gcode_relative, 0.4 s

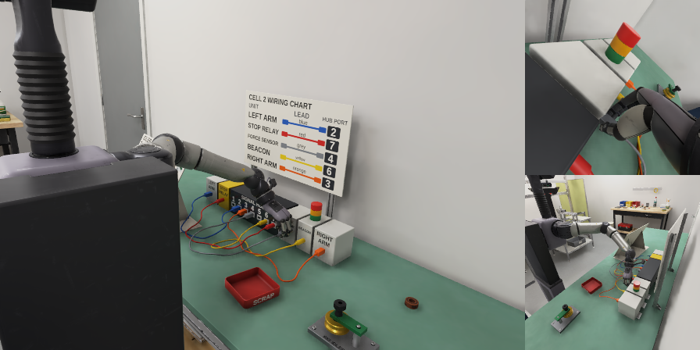R 142 -633 48, 1 -21 -98, -99 -11 1, 11, tips 10 26 104, 13 50 106, 3 50 104, -11 45 102. Base. Camera -574 106 585, 71 -63 -32, -65 -76 4

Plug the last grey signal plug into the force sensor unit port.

G91 G1 X0.0 Y-6.6 Z0.5 A0.0 B0.0 C0.0 S0.3
